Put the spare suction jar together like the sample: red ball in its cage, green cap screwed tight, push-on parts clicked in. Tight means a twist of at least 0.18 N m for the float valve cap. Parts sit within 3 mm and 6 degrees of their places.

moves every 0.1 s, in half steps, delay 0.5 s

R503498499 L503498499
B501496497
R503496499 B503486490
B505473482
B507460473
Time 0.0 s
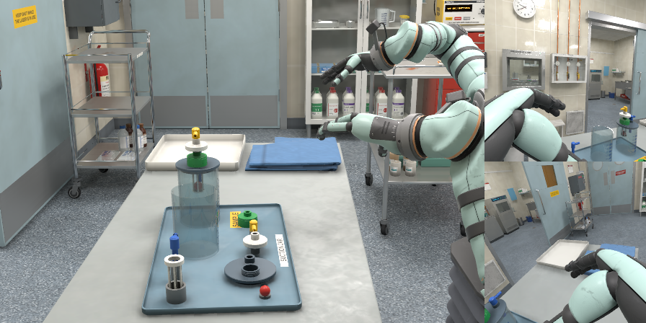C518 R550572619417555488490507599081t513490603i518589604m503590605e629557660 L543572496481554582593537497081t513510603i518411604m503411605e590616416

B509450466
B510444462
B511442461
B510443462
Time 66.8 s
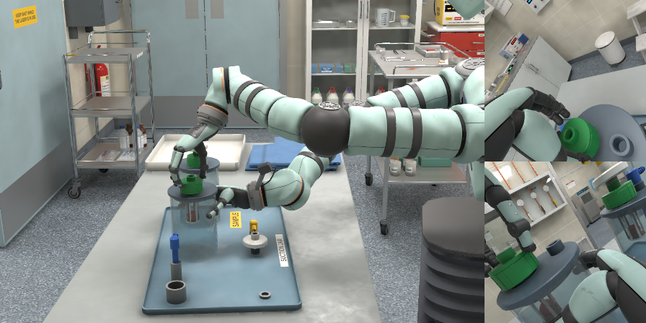C518 R474629571425521437436500577081t512492604i518596600m504595603e570598631 L472610566499600500560501580052t513493605i517428605m503428605e537572531

hold
L504496500
L503498499
hold
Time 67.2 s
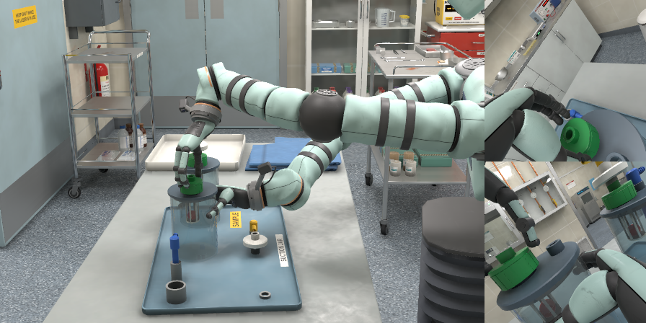C518 R474629571425521438436500577081t512492604i518596600m503595603e570598630 L472610566500600499542501591052t513493605i517428605m503428605e537571537

hold
hold
L506502501501502503500t500494500i500505500m501506500
L506508501501506503500t500489500i500511500m501511500
L505506499t500498500i500501500m500501500
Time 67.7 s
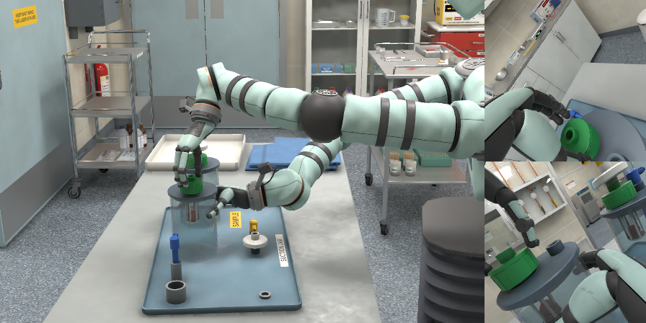C518 R474629571425521438436500577081t512491604i518596600m503595603e570598631 L472610566500600499542501591052t513493605i517428605m503428605e537572537

L504500500500508500500t500493499i500502499m500500499
L504498500500530500500t501485498i500506499m500501499
L504498500500558500500t501480496i500511498m500505498
L503498499500580500500i500510499m500505499
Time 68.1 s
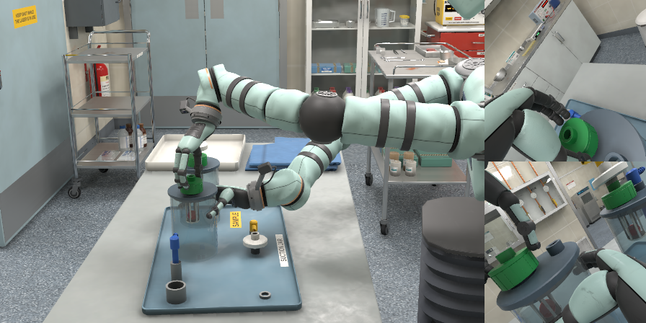C518 R474629571425521438436500577081t512491604i518596600m503595603e570598631 L472611566499600500543501590047t513490605i517430605m503431605e537572536

L503498499500594500500t501479496i500513498m500508499
L503498499500602500500
L502496501500604500500
L503498502500604500500
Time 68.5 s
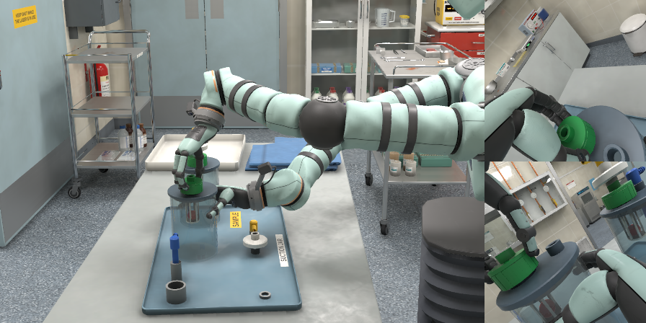C518 R474629571425520437436500577081t513491604i518596600m503595603e570598630 L472612566499600500558501581040t513487604i517434605m504433605e537573531

L503498502500602500500
L503498502502602501500
L503496499502602501500
L502496501500602500500
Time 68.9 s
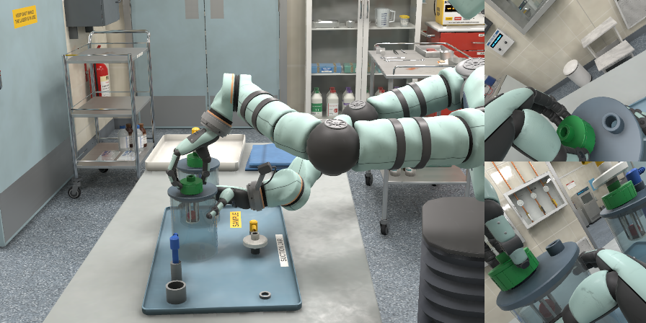C518 R474629571425521438436500577081t513491604i518596600m503595603e570598630 L473612566500600500597500523039t514486604i518435605m503435605e538579513

L503498502500602500500
L503498502500602500500
Rt499517503i500494502m500490502 L503496502500600500500t499479495
L503496502500584500500
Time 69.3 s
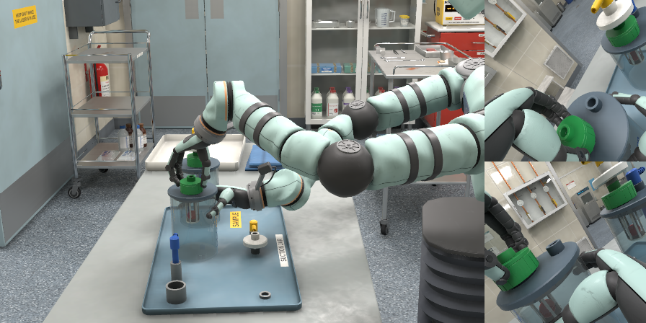C518 R474629571425521438436500577081t513491604i518596600m503595603e570598631 L473612566500600500586500449039t514486605i518435605m503435605e542585502

L505498503500562500500
L508498502500534500500
hold
hold
